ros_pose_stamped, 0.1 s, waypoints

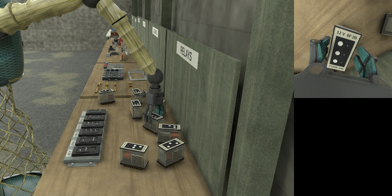R 729 -664 927, 0 0 -100, 98 21 0, 80. Base. Camera 57 -1673 1481, 49 80 -34, 85 -52 1
pose: {position: {x: 0.7289, y: -0.6638, z: 0.9272}, orientation: {x: 0.629, y: 0.778, z: 0.000, w: 0.001}}
gripper: {position: 0.0800}
base: {forward: 0.0000, left: 0.0000, turn_left: 0.000}

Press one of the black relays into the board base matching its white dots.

pose: {position: {x: 0.7288, y: -0.6647, z: 0.9278}, orientation: {x: 0.632, y: 0.775, z: 0.000, w: 0.002}}
gripper: {position: 0.0449}
